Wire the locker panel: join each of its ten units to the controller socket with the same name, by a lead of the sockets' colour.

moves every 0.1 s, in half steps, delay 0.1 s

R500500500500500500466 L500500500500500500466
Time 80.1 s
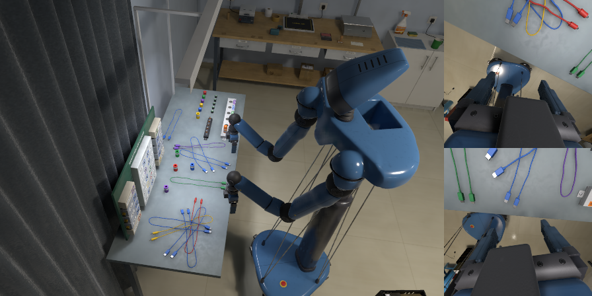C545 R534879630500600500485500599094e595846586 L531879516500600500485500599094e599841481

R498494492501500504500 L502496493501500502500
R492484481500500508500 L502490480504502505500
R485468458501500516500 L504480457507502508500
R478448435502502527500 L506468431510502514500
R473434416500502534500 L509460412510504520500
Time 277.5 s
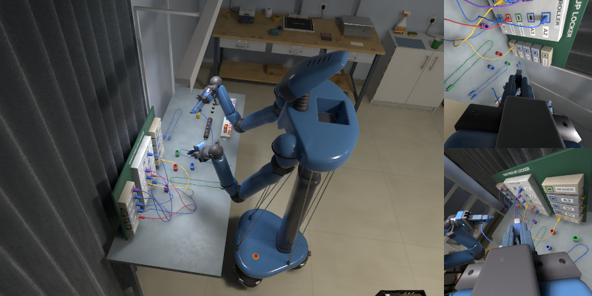C545 R468815630446543428444546569015e546850647 L472822560440560553464421549014e538860522

R415562440510518484500 L459454460487492527500
R416564442515522487500 L458470473484496524500
R416570450519528488500 L457490488480500518500
R416576458523532487500 L457514503478504511500
R422582469528536488500 L455546524475510506500
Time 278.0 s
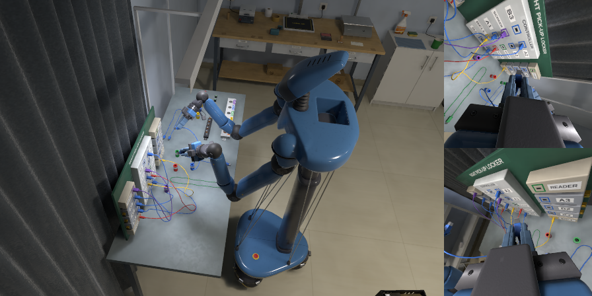C545 R445834615439560448468541585015e540850632 L460817554428555542478424561014e534857522

R429584480533538490500 L456572540471514500500
R445576491536536493500 L460592548470516497500
R460564499532532497500 L466604548470518497500
R471552502529528498500 L469612543470518497500
R481542506525524501500 L467614535470516497500
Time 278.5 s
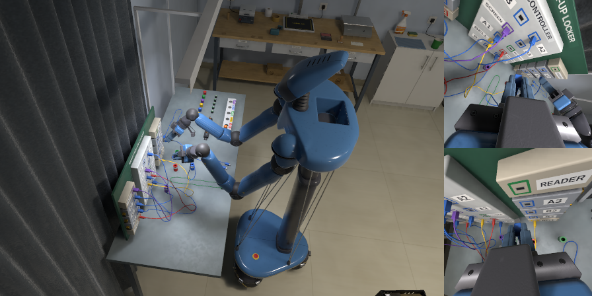C545 R431854613434574488499515599015e539851619 L449842566435567535488445583014e540860527

R485534507522520504500 L459612523468512499500
R487530506518516503500 L453612510468510503500
R489524505512510505500 L447610497468510505500
R493518506507506504500 L442606488469510507500
R496514507505504503500 L440602482469508509500
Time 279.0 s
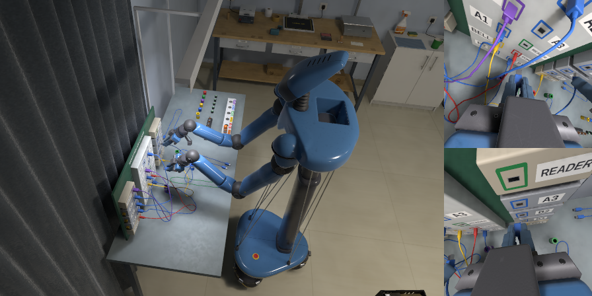C545 R428863614432573507511501599015e541852615 L435872567435574521499472596014e541860529

R497512509503504503500 L441598478472508511500
R497510509 L448588480474510510500
R498508507499500502500 L457578484478510509500
R500504506 L469564488483510507500
R502504506 L479550492487508506500
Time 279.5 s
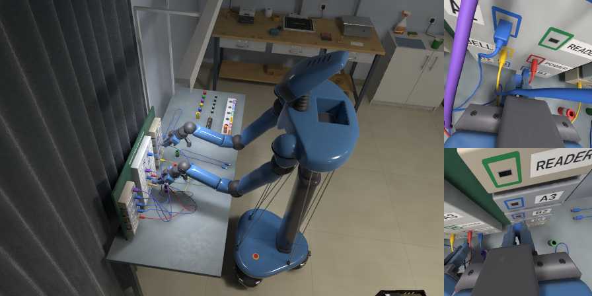C545 R427865616430571509513500599015e542853615 L422894563431572511509494599014e538858529

L486534496491506505500
R501500502 L493520498
L498508499498502501500
hold
hold
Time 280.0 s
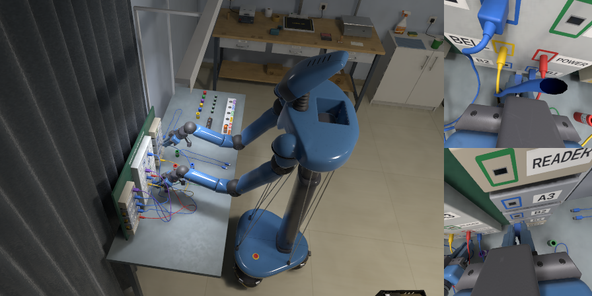C545 R427866617430571509513500599015e542854615 L419901562430570510513500599014e536857529

hold
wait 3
R500504500501500502500 L500502494
R498510501 L498506488501498502500
R496516499501500502500 L497508478501498504500
R494520500501500502500 L496510472
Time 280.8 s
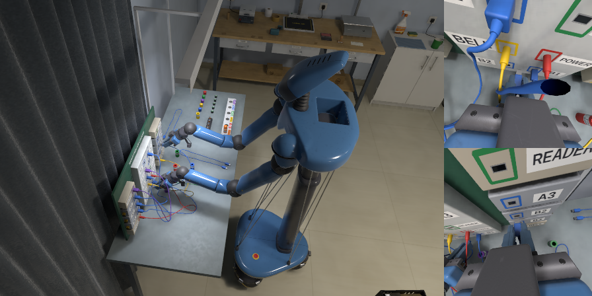C545 R427867617429570509513500599015e543854615 L419901561429570509512500599014e536857529

R492520500501498502500 L495510470501500502500
R490518501 L495508470501498502500
R490510501 L492504481
R492502500 L491502492
L493498498
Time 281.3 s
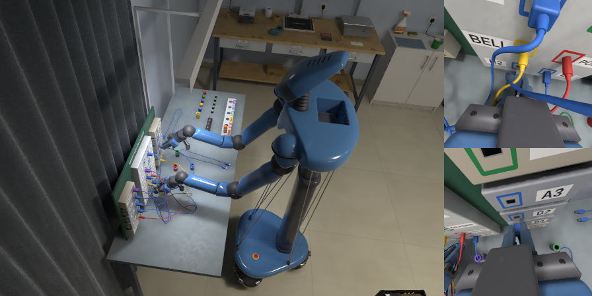C545 R424872618429570509512500599015e542854616 L417903554428568509512499599014e536858526

hold
hold
hold
R502500501 L502500499498502501500
R502500501498502501500 L500500500
R498500501 L496500501
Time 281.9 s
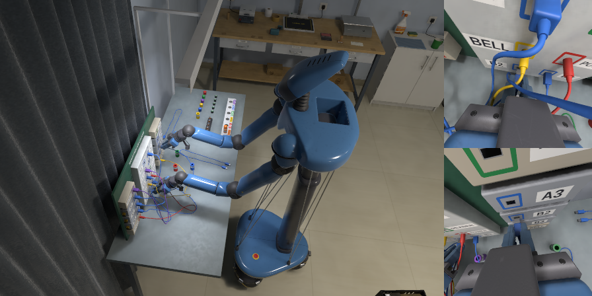C545 R424872618429570509513500599015e542854616 L417903554428568509512500599014e536858526

R492500500 L492500502
R488498502 L490498501
R488498502 L488498502
hold
R494498502501500502500
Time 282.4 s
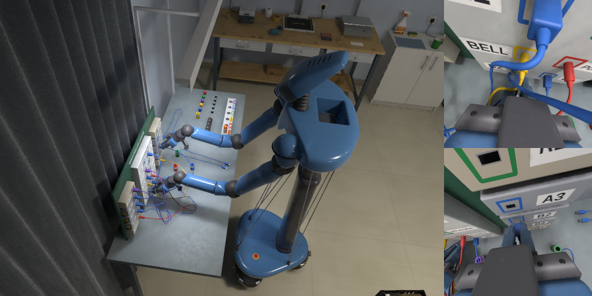C545 R422872618429570509513501599015e541852616 L415904554428569509512500599014e533856527

L496498501
hold
L496498501501502502500
R488500502501500504500 L490498501
R484500503 L486498502501500504500
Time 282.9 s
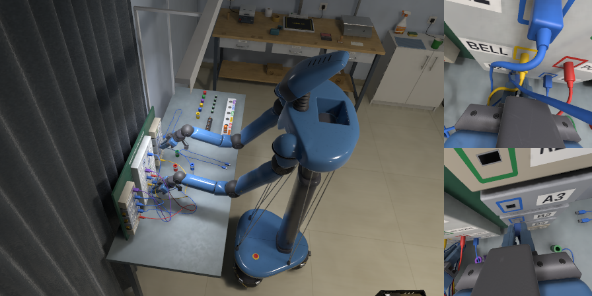C545 R422872618429570509513500599015e541852616 L415904554428569509513500599014e533856527

R482498501 L482498503
R478498503501500504500 L476498505499500504500
R474500504 L476498503
R470500505500500506500 L474498504502500506500
L474498504
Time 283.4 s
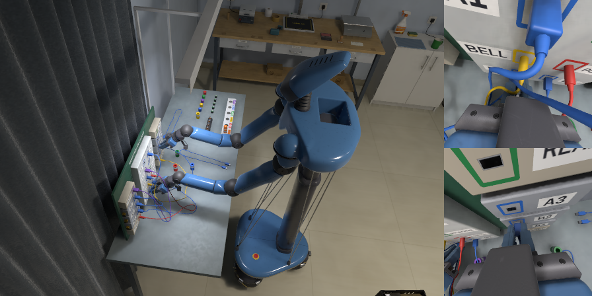C545 R420872618429569509513500599015e538850616 L413904555427568509513500599014e531854527

hold
R478500503 L476498503
hold
hold
R472500504500500508500 L474498504
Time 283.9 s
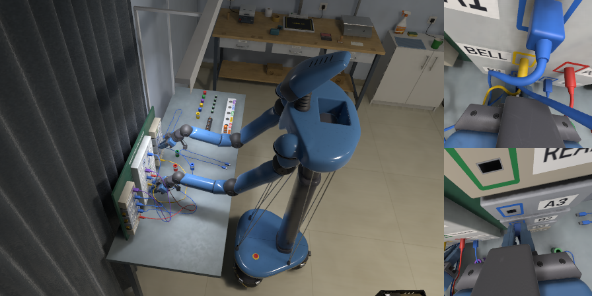C545 R420872618429570509513500599015e538850616 L413904555427568509512500599014e530853527

R466500506 L470498505502502506500
L470498505
R466500504
R466500504
R466500504501500510500
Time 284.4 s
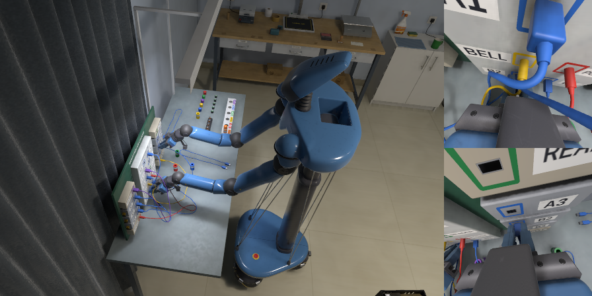C545 R420872618429570509513500599015e538850616 L412904555427568510513500599014e529853527

hold
hold
R484500503502500506500 L486498502501500504500
R498500501501500502511 L498498501500500500511
R502500499 L501498502
R500500500 L501498502
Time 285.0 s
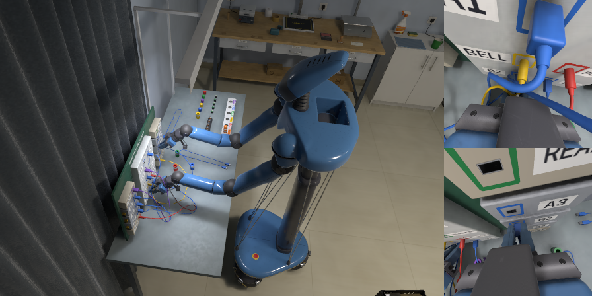C545 R420872618429570509513500599015e539851616 L412904555428569509513500599014e531854527

L498498501
hold
R500500500500500500500
R502498499 L502500499
R510492499 L508496500
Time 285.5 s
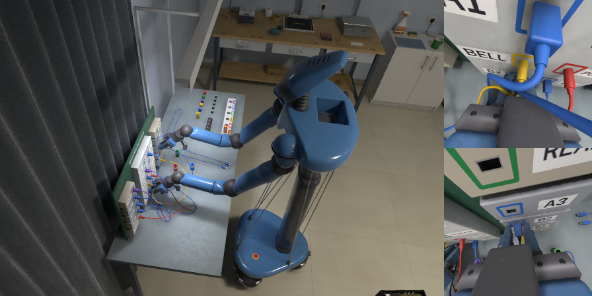C545 R420872618429569509513500599026e539851616 L412903555427568509513500599025e531854527

R522488497 L518490499
R545478497 L538480493499500498500
R567470501498498501500 L555468488
R588466507 L571460481501500498500
R599466518498498499500 L583454471501502498500
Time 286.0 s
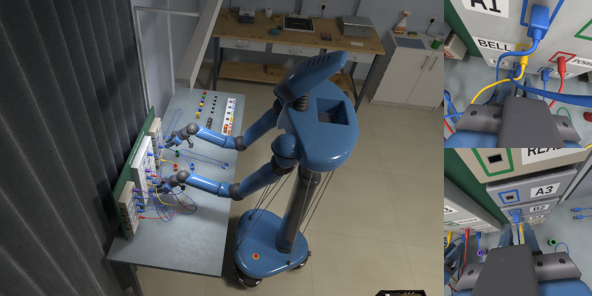C545 R432866618428569508512501599026e546856616 L422898553428569509513500599025e539860525

R605474529498498499500 L589450456501502498500
R607480535498496499500 L593448447503502497500
R607488543498496499500 L594448436503502497500
R604492548498498499500 L592446431503502495500
R602494553498498499500 L590446425503502495500
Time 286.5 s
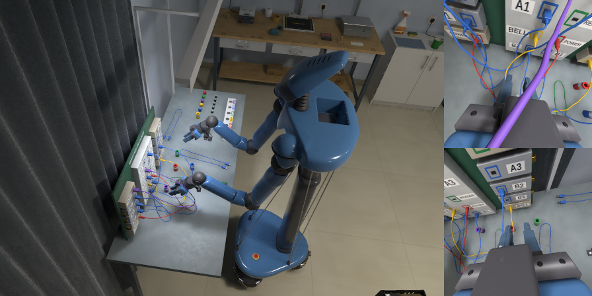C545 R463860628428570504509503600026e568868621 L449883537430571513515497599025e563871516

R600496555 L589448421501502498500
R599500558 L587450420
R599502560502500499500 L584450418
R596504563504502499500 L582452417498500501500
R591506560504506499500 L577454416496498501500
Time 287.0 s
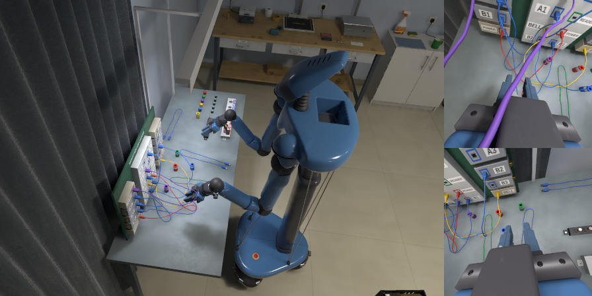C545 R488860642428570503508503600026e584873622 L471870517431571514516496599025e575873511

R577506554504506499500 L564460427494496502500
R561504544503506497500 L549470441494496502500
R540504530 L532480459496496499500
R524502518502504499500 L520488475
R511502509 L507494488498498501500
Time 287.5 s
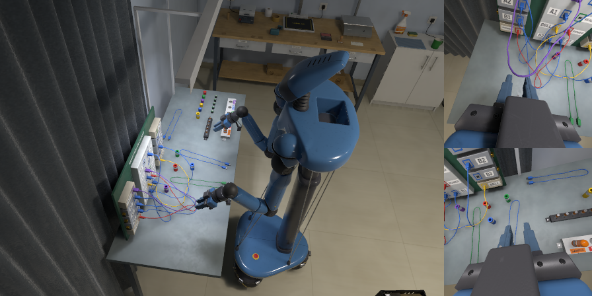C545 R505861654429570509513501599026e598874619 L485861501430571510514500599025e583874510

hold
hold
L500500500
hold
hold
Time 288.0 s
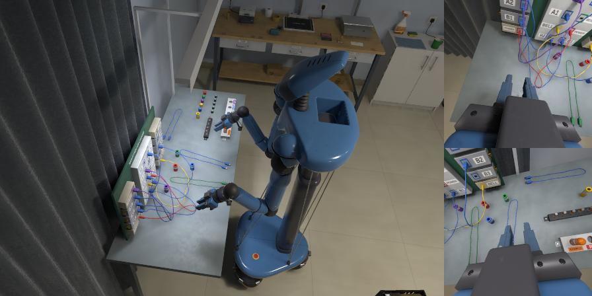C545 R506861654429570509513500599026e598874619 L485861501430570509513501599025e583874511

hold
B500497502
B499490505
B499482510
B498474515
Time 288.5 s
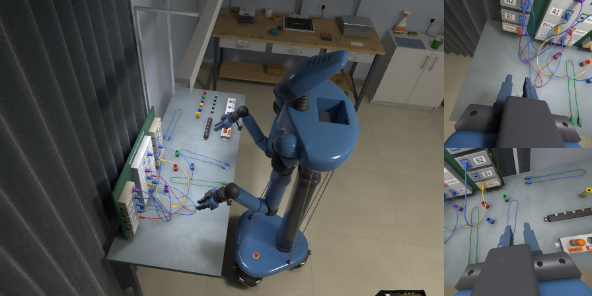C545 R505861655429570509512500599026e598874621 L486861501430571509512500599025e584874512

B498467519
B498460522
B498455525
B498451528
B497448530
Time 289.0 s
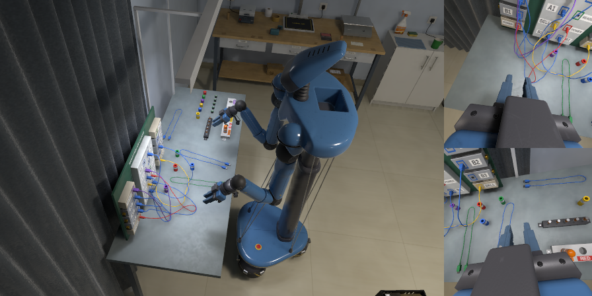C545 R501861667429570503504500600026e597874638 L495861512429570502504501600025e591874529

B497446531
B497445532
B498445532
B498446531
B498448529
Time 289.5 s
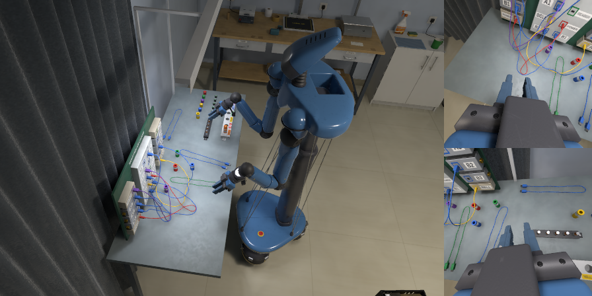C545 R493861684429570493491500600026e591874671 L508861530429570493491501600025e601874562

B498452528
B498457525
B498462522
B498469518
B498476514
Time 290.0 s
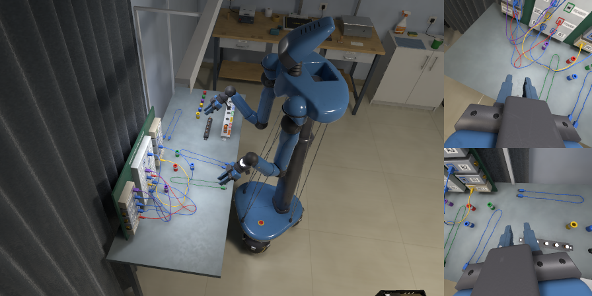C545 R486861695430570487482500598026e586874688 L514861543430570487482501598025e604874580

B498484509
B499491505
hold
hold
hold
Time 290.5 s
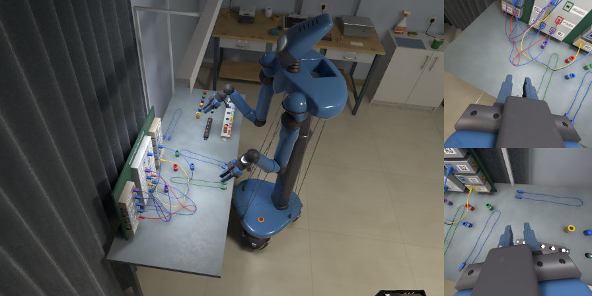C545 R485861698430570486480500598026e583874695 L516861546431570485480501598025e605874587

hold
hold
hold
R504504484501490498508
R509510462503478495500
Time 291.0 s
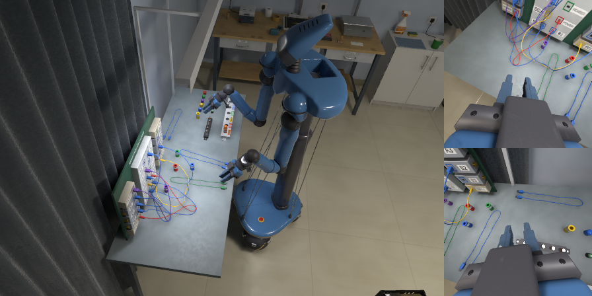C545 R485862696431571484477500597026e583874695 L516861546431570485480501598025e605874587

R517518430504460493500
R524524405507444489500
R529530389507432488500
R533532381505424488500
R535532379503420491500
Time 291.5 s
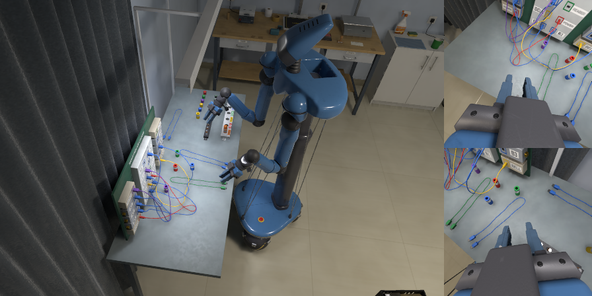C545 R491869671455578457430499572034e580874695 L516861546431570485480501598025e605874587

R537532380502420493500
R540534382500420494500
R540534382496420495500
R540536382494420495500
R540538382493422496500
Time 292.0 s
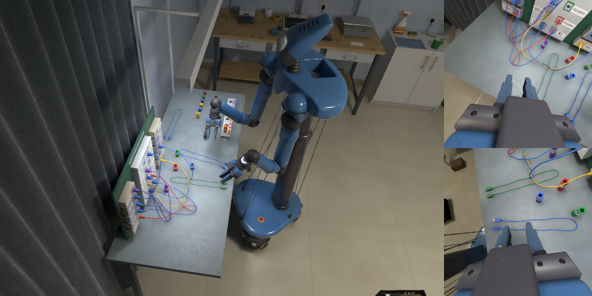C545 R500877641495579439401503512034e571873692 L516861546431570485480501598025e605874587

R540538382491424497500
R538540384491426498500
R537544387489432499500
R537548388487438500500
R537554393487446500500
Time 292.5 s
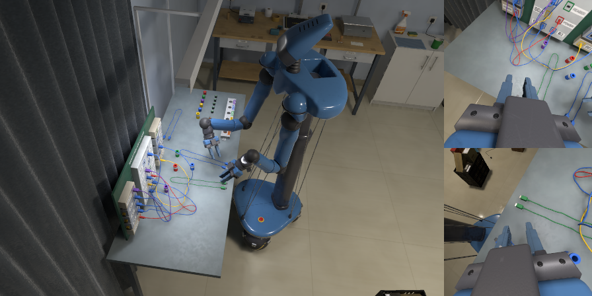C545 R512890606542573446419503441034e554867677 L516861546431571485480501598025e605874587

R536558404490454501500
R530556426494466500500
R522550449498478501500
R514538471500488500500
R507526488500494500500
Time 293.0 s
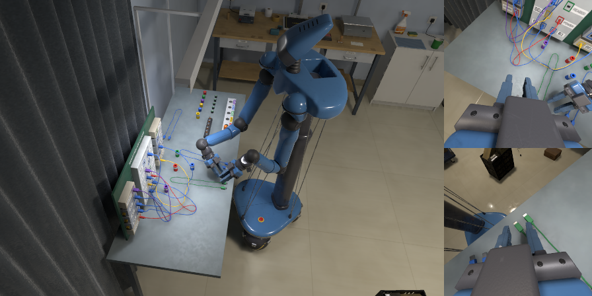C545 R519904588557570457440500420034e548860664 L516861546431570485480501598025e605874587

R503512495
hold
R500500500
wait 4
R499500498
hold
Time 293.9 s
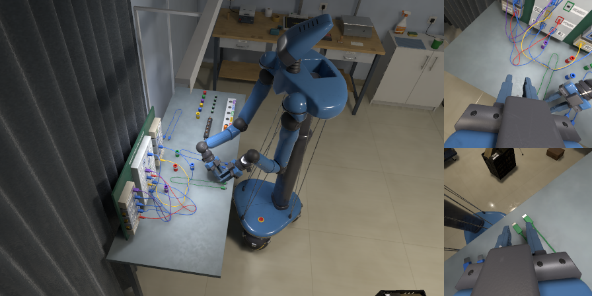C545 R519906588557570458440500420034e547860663 L516861546431570485480501598025e605874587

hold
hold
R510504497
R519514492501502502500
R520530492501506502500
R518540490500508500500
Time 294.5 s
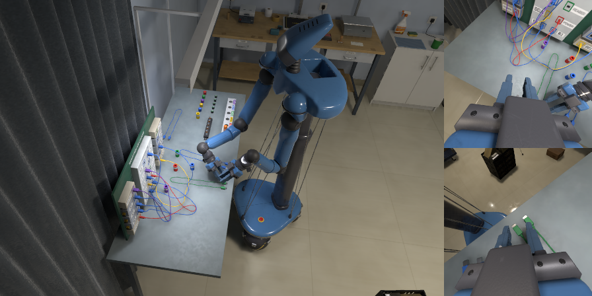C545 R521908586556571457439500421034e550861664 L516861546431570485480501598025e605874587

R511544495
R504540499
R500528500
R500518500
hold
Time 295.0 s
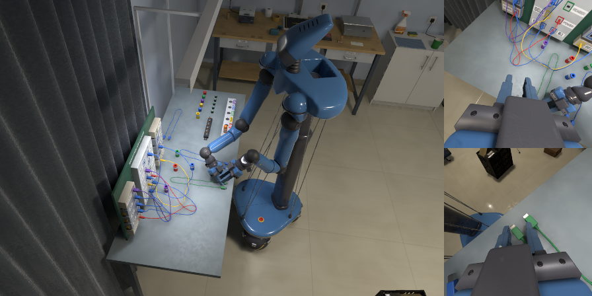C545 R523918585555571455437500422034e550861663 L516861546431570485480501598025e605874587

hold
R500500500500500500466
hold
hold
hold
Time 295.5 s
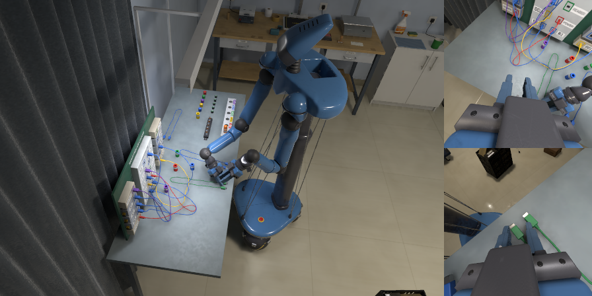C545 R523919585555571455437500422027e550861663 L516861546431570485480501598025e605874587

hold
hold
hold
hold
R502488499499502498500
R502474499496502495500
